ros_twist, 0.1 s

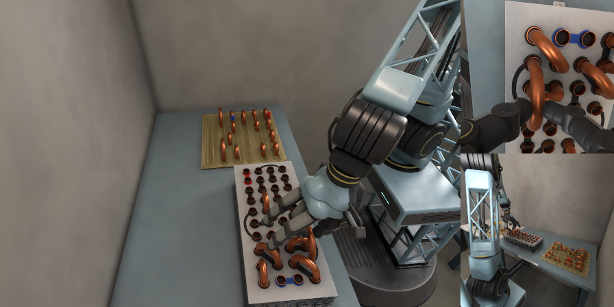R 507 357 158, 16 -1 -99, 99 3 16, 8, tips 0 -17 175, 30 95 176, 0 15 177, -30 95 176. Base. Camera 684 685 694, -1 -75 -66, -100 6 -5

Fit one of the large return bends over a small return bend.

twist: {linear: {x: -0.003, y: 0.000, z: -0.010}, angular: {x: 0.00, y: 0.00, z: 0.00}}
gripper: {position: 0.000}
thumb: {thumb_x: 0.000, thumb_y: 0.000, thumb_z: 0.000}
index: {index_x: 0.000, index_y: 0.000, index_z: 0.000}
middle: {middle_x: 0.000, middle_y: 0.000, middle_z: 0.000}
ring: {ring_x: 0.000, ring_y: 0.000, ring_z: 0.000}
cmd_vel: {linear: {x: 0.000, y: 0.000}, angular: {z: 0.00}}
